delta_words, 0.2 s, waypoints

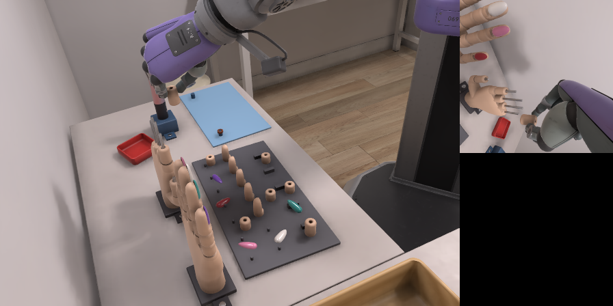R -118 286 536, -25 77 59, -91 1 -40, 0, tips 15 35 121, 16 62 122, 7 32 70, -8 28 65, -17 31 56. Base. Camera 1312, -7 61 79, 99 11 0

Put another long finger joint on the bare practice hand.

R left 32 near 24 cw 1t501511496i502487496m500500500r500500498l501500501 B500500500
